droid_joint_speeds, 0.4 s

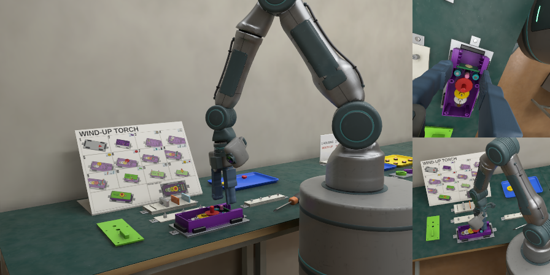R joints -32 25 134 9 27 -58, 319 200 874, -13 0 -99, -98 13 13, 56. Torso joints 181. Base. Camera -553 1026 1245, 76 -64 -15, -65 -76 -2

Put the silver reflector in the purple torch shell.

[0.05, 0.00, -0.15, 0.00, 0.14, -0.04, 0.16, 0.000, 0.000, 0.000, 0.000]
